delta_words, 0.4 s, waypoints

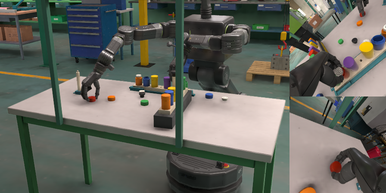R -300 611 1712, 0 100 0, -85 0 -52, 32, tips 16 22 124, 24 70 126, 6 69 125, -10 43 56, -22 42 51. L 150 546 1797, 0 100 0, 55 0 83, 25, tips 14 -22 124, 24 -61 126, 6 -64 125, -10 -43 56, -22 -42 51. Base. Camera 632, -1 34 94, 100 3 0

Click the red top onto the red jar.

R right 24 up 25 away 5 ccw 1 close 15t501520495i499488497m500491497r500500500l501500501 L right 2 up 5 away 1 tipaway 0 open 14t501506500i500487499m500489500r500502504l500501503 B500500500
